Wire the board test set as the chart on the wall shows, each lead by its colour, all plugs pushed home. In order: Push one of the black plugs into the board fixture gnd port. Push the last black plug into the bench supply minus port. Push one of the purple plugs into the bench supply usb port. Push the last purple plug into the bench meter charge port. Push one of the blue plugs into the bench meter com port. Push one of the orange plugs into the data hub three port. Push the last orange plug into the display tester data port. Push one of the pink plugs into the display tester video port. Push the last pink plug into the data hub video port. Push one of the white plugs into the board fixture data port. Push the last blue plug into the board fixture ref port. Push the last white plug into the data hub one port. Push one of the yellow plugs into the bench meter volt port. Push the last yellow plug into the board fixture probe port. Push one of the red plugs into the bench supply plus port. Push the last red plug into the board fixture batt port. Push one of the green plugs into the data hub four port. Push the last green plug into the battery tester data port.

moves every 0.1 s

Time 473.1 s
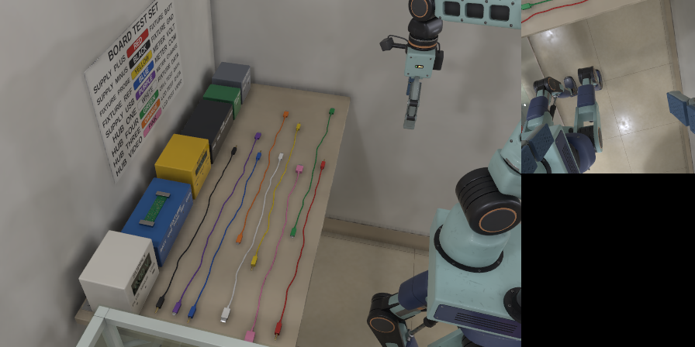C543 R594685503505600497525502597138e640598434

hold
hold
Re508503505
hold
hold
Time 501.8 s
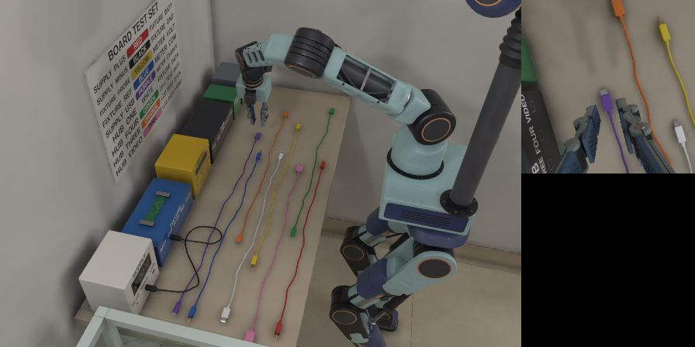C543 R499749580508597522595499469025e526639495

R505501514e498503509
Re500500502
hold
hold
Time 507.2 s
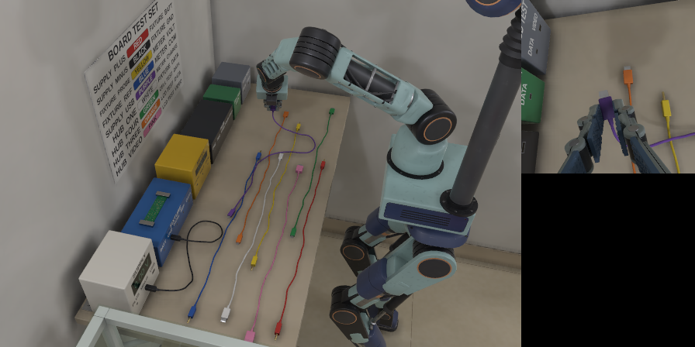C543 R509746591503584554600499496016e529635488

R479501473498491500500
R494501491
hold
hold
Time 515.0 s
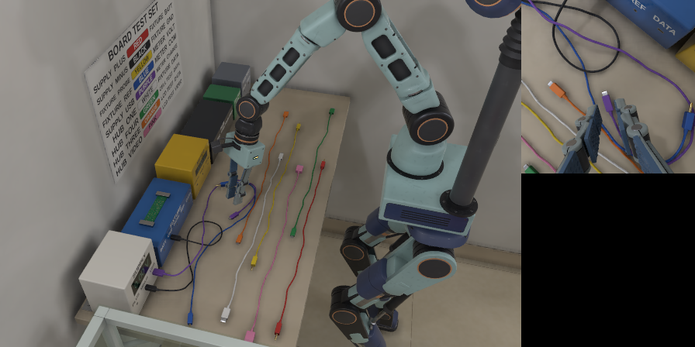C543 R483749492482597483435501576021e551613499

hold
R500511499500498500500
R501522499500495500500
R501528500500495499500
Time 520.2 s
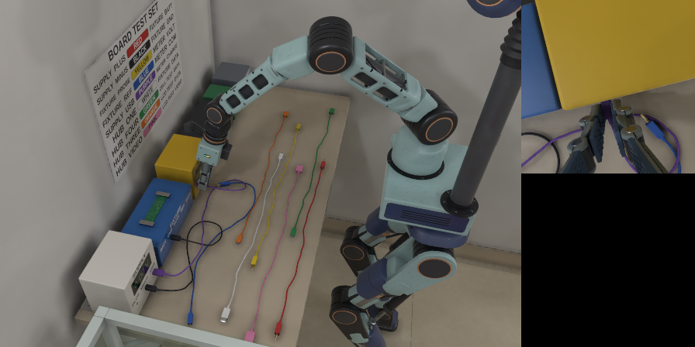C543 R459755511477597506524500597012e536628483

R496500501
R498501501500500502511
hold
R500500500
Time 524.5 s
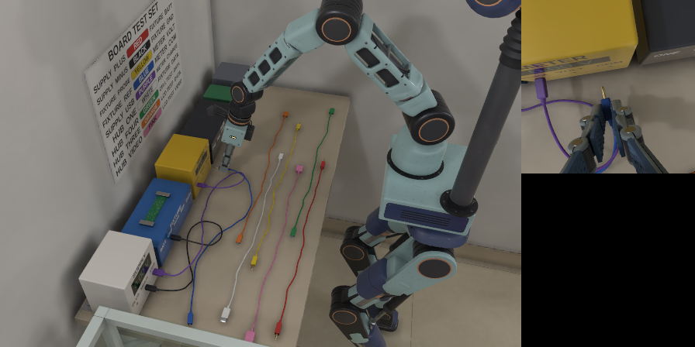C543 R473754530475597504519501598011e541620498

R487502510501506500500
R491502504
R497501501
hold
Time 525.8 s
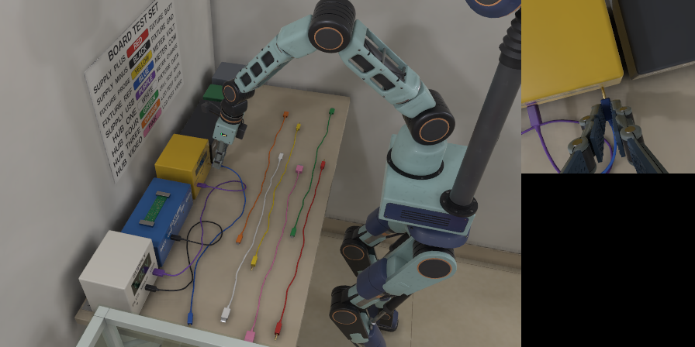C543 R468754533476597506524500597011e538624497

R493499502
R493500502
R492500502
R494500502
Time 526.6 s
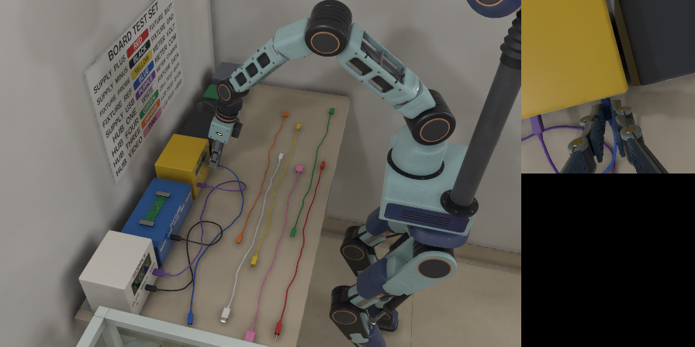C543 R466754534477597505524500597011e536626497

hold
R491500503
R494500502
R494500502
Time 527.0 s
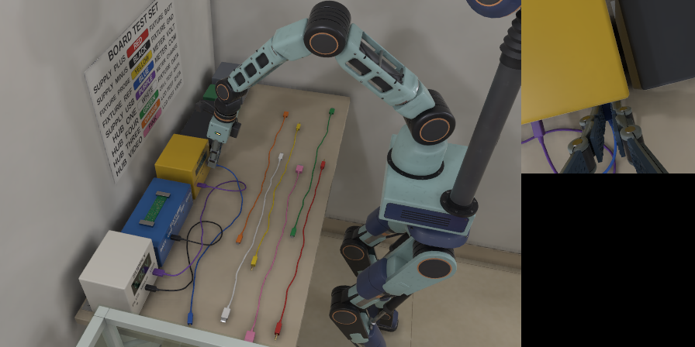C543 R465754534477597505524500597011e536626497

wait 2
R496500501
R498500501500500502511
R499500501
hold
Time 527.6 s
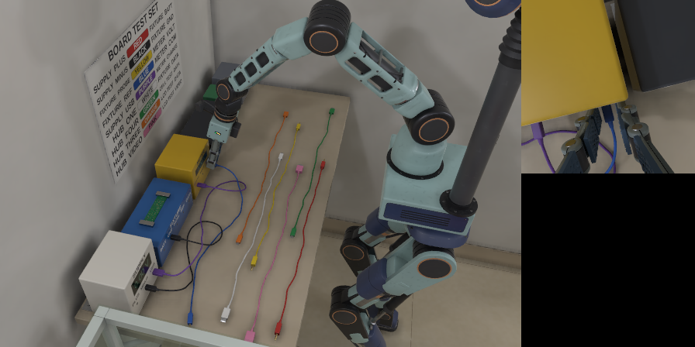C543 R464754534476597505524501597022e536626498

hold
R500498500
R503488500
R507478502500502500500
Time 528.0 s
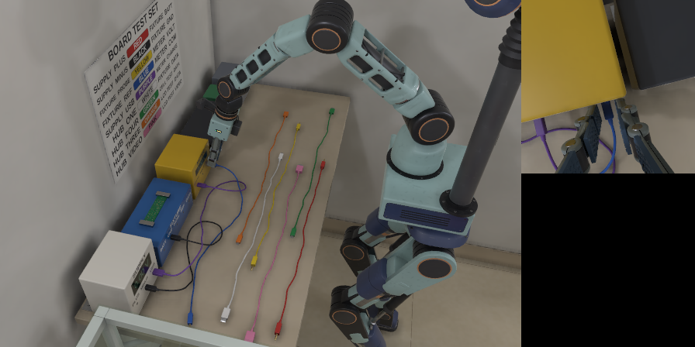C543 R465751534475597505525501597022e537624498

R516473512500506500500
R524475525500512500503
R529484535500517500500
R531492541500520499500
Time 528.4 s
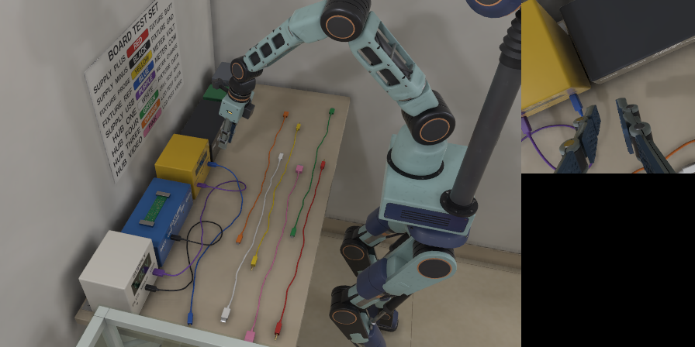C543 R476742546476597510543501590025e545617498

R530497541500522499500
R530498541500523499500
R529499540500524499500e496503502
R529501539500524499500e493506502
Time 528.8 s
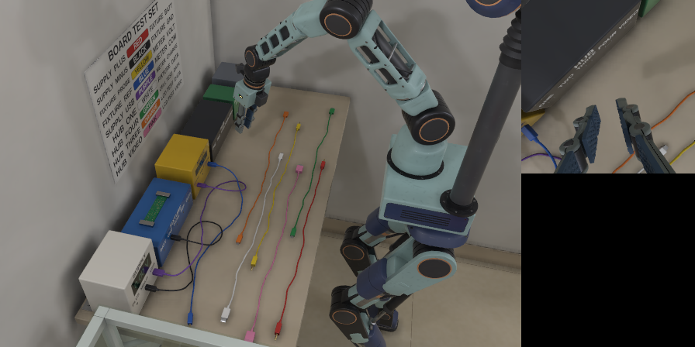C543 R489741564482597517572501569025e545617500

R528502538500524500500e492507503
R528502539500525500500
R527504538500524499500
R527506539500524499500
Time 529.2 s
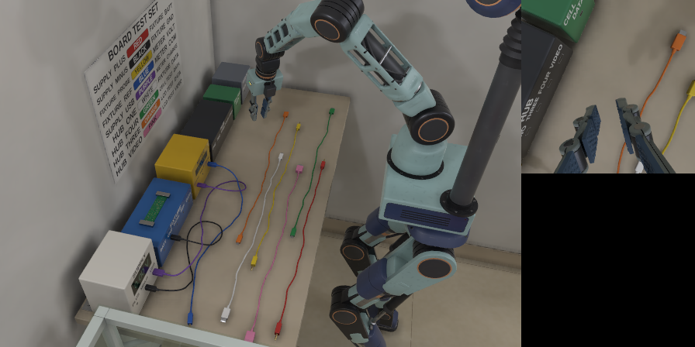C543 R501742581490597522592501539025e541620503

R528507539500524499500
R528507540500523500500
R529509540500522500500
R529509542501521500500
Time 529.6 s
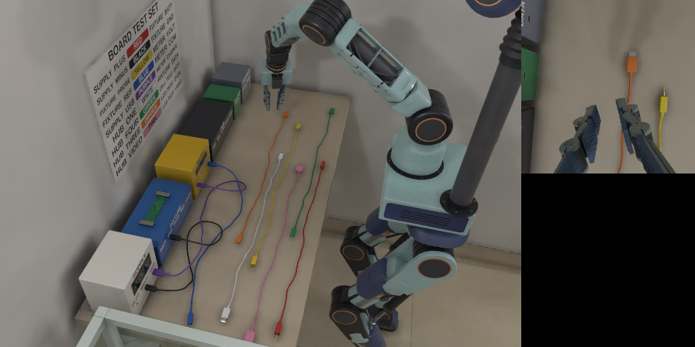C543 R511745596498597523600500509025e536627511

R527508538501518500500
R524506533500515500500e492518520
R519505527500511500500e494515517
R514504520500507499500
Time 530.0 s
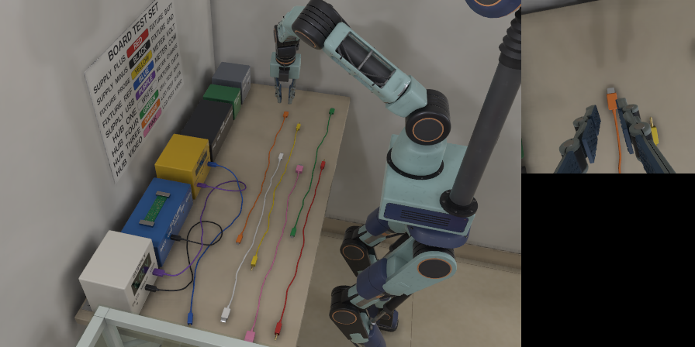C543 R522749612504597522599500484025e533635521

R508502510501504500500
R503501503501501500500
hold
hold
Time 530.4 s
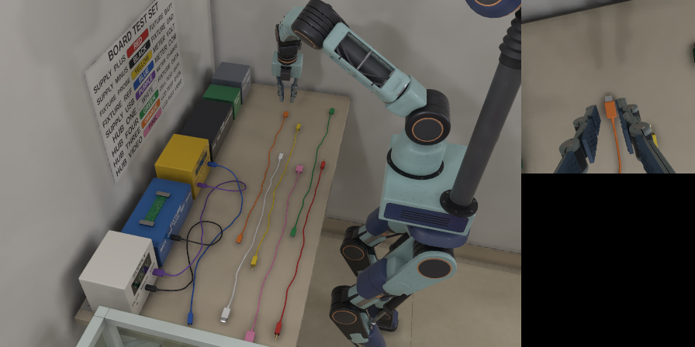C543 R523749613504597523598500483025e532636522

R499510497500502500500
R498521494500504500500
R497528494500504500500
R498528494500503500500
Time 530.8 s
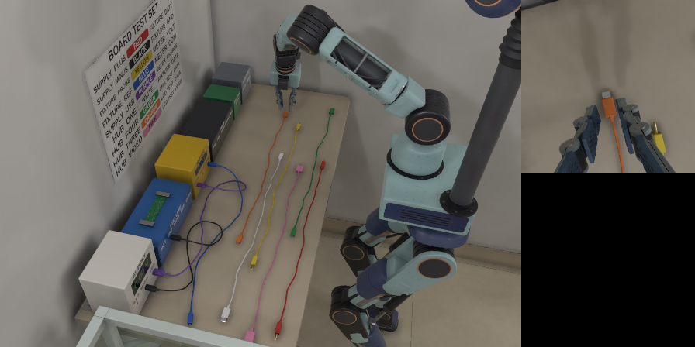C543 R523758611506597523597500478025e530640523

R499522497500502500500
R500515499
R499507500
R500502500
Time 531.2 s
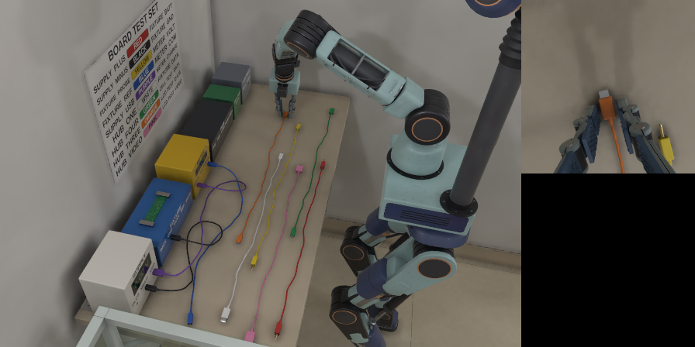C543 R523764611506597523597499476025e528643524

hold
hold
R500500500500500500475
hold
hold
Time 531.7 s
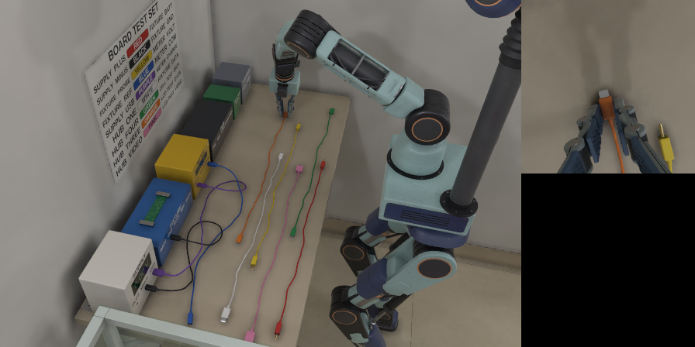C543 R523764611506597523597499476016e528643524

hold
hold
hold
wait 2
R500488500500498500500
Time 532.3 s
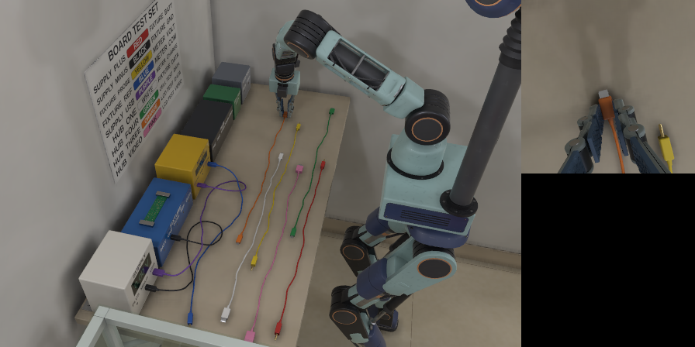C543 R523764611506597523597499476016e528643524

R499476499500495500500
R493468497500488500500
R486467494500480500500
R477473491500476500500
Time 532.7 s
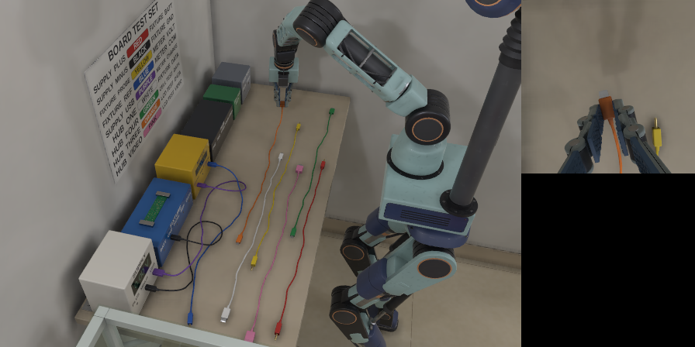C543 R518750609500597524600500499016e533634521

R471483488501474500500e508486492
R469492487501473499500e506490495
R470495485500473500500e508490499
R472496482500473501500e510489501
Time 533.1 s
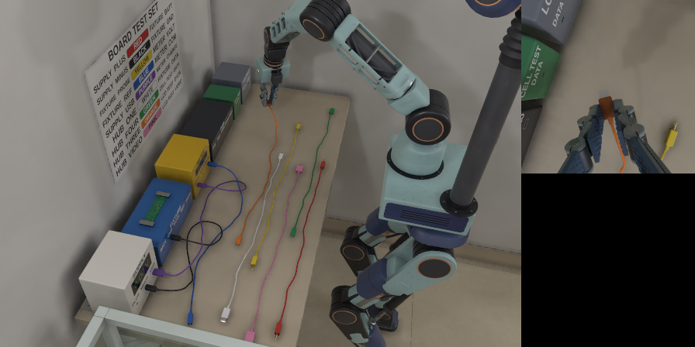C543 R505746603491597523592500539016e537628519

R474497480500473501500e512488502
R477497477500473500500
R480497475500473500500
R481498473500473501500
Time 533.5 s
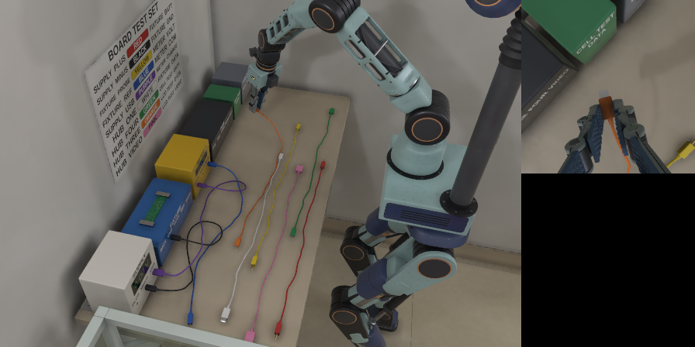C543 R495745592482597517569500573016e542623520

R481498471499473501500
R481499468499473500500
R481500465500474500500
R479505463500478501500
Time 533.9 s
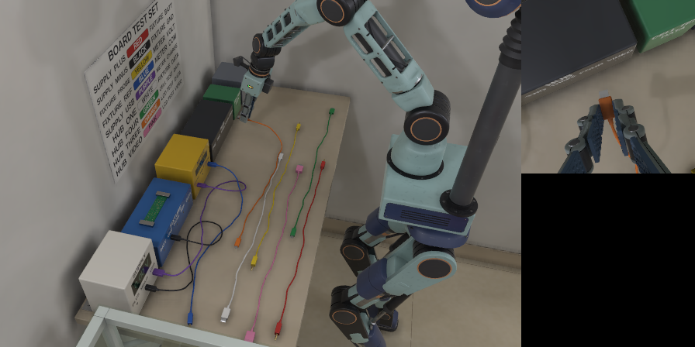C543 R487745578476597509535500594016e546620520

R479511466499484501500
R482520479499491500500
R486525493
R487520501
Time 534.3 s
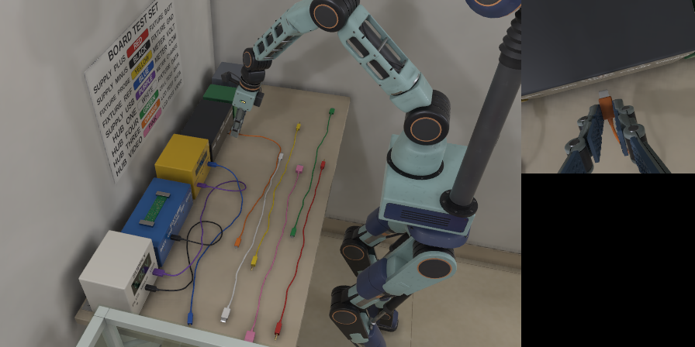C543 R480754570476597505524501597016e542623521

R489509503
R493501502
hold
hold
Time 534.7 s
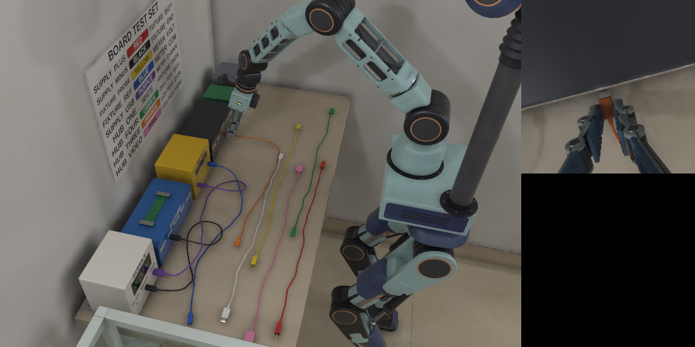C543 R477754571475597505525501597016e540626522

hold
R499500501
R496500502
R494501502
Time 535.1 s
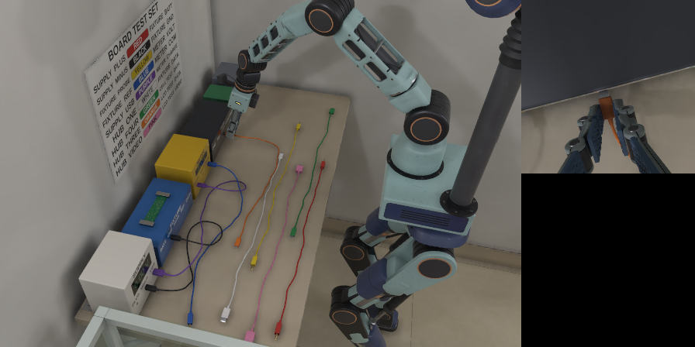C543 R476754571475597505525501597016e540627522

R493500502
R492500502
R492501502
R492501502
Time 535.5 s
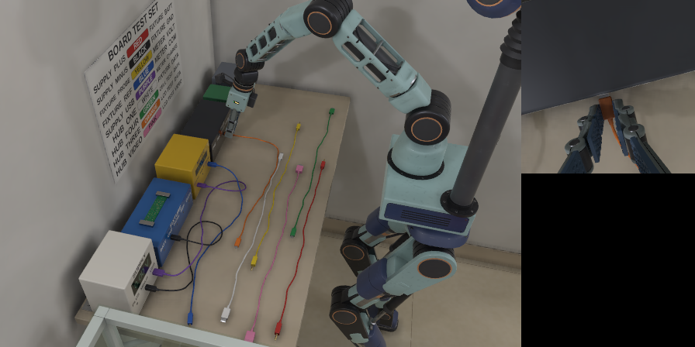C543 R476754571476597505525501597016e539628522

R492501502
R491501502
R491501503
R492501502
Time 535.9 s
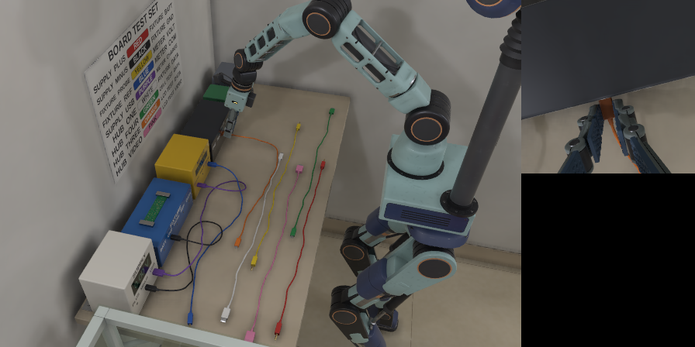C543 R474754572476597505525501597016e538628522

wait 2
R496501501
R498501501501500501511
hold
R499501500
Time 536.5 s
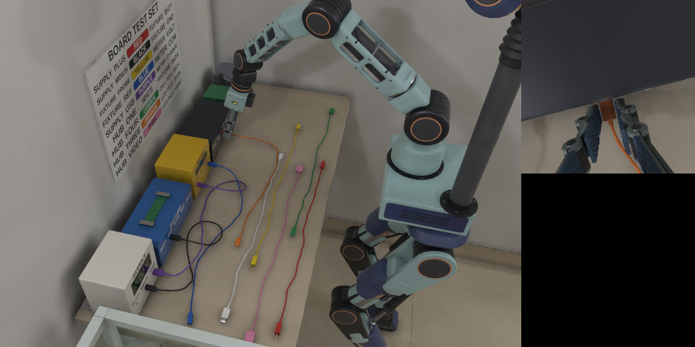C543 R474754572476597505525501597021e538628522

hold
R501497499
R502487498
R505476494500499500500
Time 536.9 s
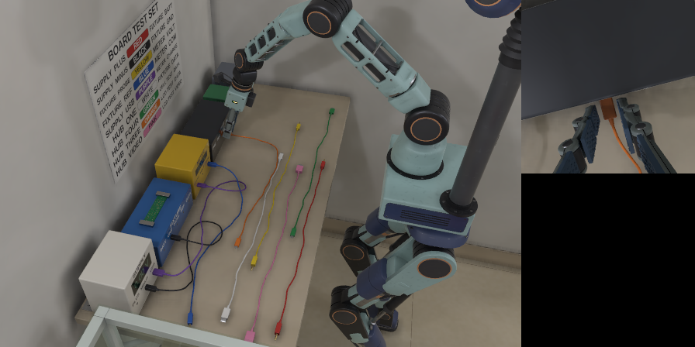C543 R474754572475597506525501597027e539627521

R507472478500493500500
R508476462500487500494
R507485451500482500500
R506492446500479499500
